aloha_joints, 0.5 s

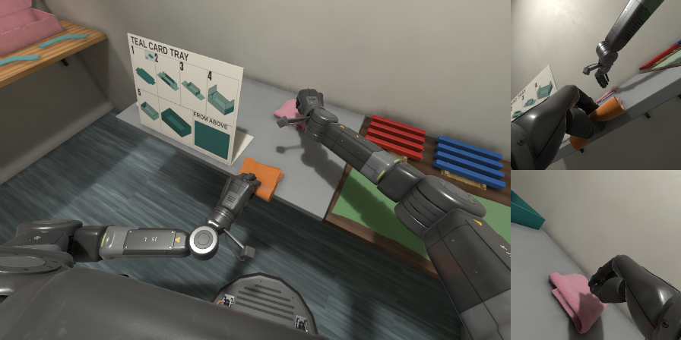R joints 65 9 -75 58 -7 -33 74, 724 17 869, 57 14 -81, 78 21 59, 0, tips 15 46 123, 22 52 126, 4 51 125, -12 51 121, -27 53 109. L joints 20 48 -75 122 -64 -58 100, 397 103 819, 74 -21 -64, -62 16 -77, 9, tips 15 -30 126, 21 -56 127, 3 -53 127, -13 -49 122, -28 -49 110. Torso joints 278. Base. Head 14 52. Camera 90 20 1357, 55 15 -82, 24 -97 -1
[0.354, 0.839, -1.316, 2.137, -1.124, -1.017, 1.752, 0.09, 0.015, -0.030, 0.126, 0.021, -0.056, 0.127, 0.003, -0.053, 0.127, -0.013, -0.049, 0.122, -0.028, -0.049, 0.110, 1.137, 0.151, -1.301, 1.004, -0.120, -0.582, 1.299, 0.00, 0.015, 0.046, 0.123, 0.022, 0.052, 0.126, 0.004, 0.051, 0.125, -0.012, 0.051, 0.121, -0.027, 0.053, 0.109, 0.278, 0.000, 0.000, 0.000, 0.245, 0.909]

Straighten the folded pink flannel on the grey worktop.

[0.355, 0.840, -1.316, 2.138, -1.121, -1.017, 1.751, 0.00, 0.019, -0.072, 0.107, 0.019, -0.031, 0.116, 0.005, -0.041, 0.120, -0.013, -0.047, 0.121, -0.028, -0.049, 0.110, 1.137, 0.140, -1.296, 0.994, -0.127, -0.589, 1.300, 0.00, 0.015, 0.046, 0.123, 0.022, 0.050, 0.125, 0.003, 0.051, 0.125, -0.012, 0.051, 0.121, -0.027, 0.053, 0.109, 0.277, 0.000, 0.000, 0.000, 0.246, 0.909]
